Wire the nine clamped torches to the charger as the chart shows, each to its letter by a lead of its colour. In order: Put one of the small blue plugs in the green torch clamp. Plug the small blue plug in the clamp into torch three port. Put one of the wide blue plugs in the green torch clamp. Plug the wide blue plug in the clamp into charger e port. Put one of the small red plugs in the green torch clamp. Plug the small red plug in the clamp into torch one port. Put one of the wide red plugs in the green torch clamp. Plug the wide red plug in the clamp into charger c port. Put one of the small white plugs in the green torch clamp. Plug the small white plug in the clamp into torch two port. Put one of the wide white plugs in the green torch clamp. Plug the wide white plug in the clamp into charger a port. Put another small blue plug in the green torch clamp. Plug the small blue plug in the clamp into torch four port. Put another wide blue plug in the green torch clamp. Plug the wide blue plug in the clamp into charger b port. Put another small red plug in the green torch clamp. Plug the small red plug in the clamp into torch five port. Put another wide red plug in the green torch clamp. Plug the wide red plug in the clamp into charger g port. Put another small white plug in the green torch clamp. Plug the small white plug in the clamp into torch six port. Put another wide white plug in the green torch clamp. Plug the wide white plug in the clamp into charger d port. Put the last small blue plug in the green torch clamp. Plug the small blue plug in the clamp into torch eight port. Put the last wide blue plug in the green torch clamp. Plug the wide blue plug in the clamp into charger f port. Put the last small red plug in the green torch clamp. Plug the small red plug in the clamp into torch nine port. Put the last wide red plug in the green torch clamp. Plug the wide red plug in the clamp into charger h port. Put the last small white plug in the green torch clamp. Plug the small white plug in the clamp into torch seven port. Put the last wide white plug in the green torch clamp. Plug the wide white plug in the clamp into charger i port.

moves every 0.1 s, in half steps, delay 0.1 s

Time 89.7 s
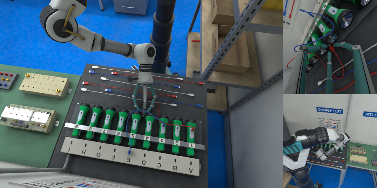C565 R500690311499561421498579561026t500483699i520509698m482508698e430594356

R500494504i498502501m500502502
R500490506498502500500m502501501
R503490514494510498500i497500501
R508494521488518499500i496499500
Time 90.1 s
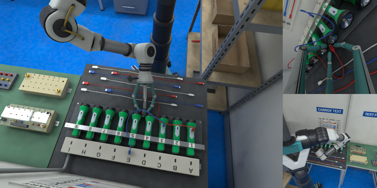C565 R500690312498561421498579561027t500482700i519511699m483510699e429593356

R510498529484524497500t500505499i496497499m505497499
R510500531484526497500t500508497i492496497m509495497
R506500526488520497500t500501500i499500500m501500500
R505500516492512499500t500495501m497502501
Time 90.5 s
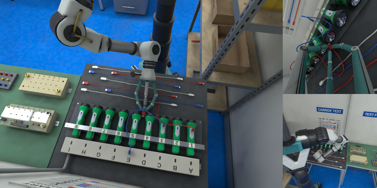C565 R501689315490555417506583555013t500488698i512507697m489506697e434600358

hold
R500498502m498501501
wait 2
R500504502t500502500i499499500m501499500
R500512502t500503499i496498499m505497498
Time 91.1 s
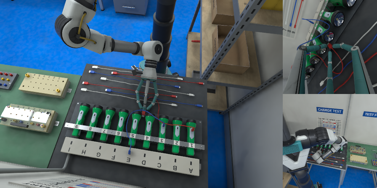C565 R501689316487553416509585552023t500482699i515509699m485509699e437603359

R500518502t500501500i499499500m502499500e504500496
R500518500t500502500i498499500m503498500
R500512500t500506499i494496498m506496498
Rt500500501i500500501m501499500
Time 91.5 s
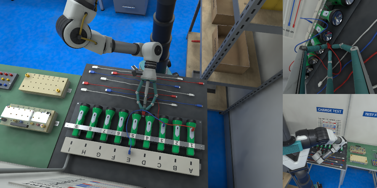C565 R500692316487553416508585552018t500484699i513508699m488507699e438604359

Rt500499501i502501501m497502501
Rt500500501i501501502m499501502
Rt500505500i498499501m502499501
Rt500505500i497499501m503499501
